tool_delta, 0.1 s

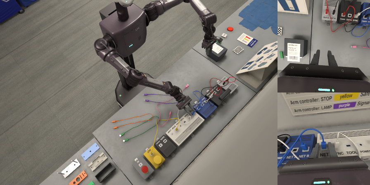R 257 1374 524, 61 41 -68, -75 0 -67, 29. L 419 1225 957, 17 97 -19, -75 0 -67, 26. Base. Camera 1438, -9 88 46, 99 10 0

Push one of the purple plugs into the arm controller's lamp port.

R503500486500498500500 L500500500 B500500500
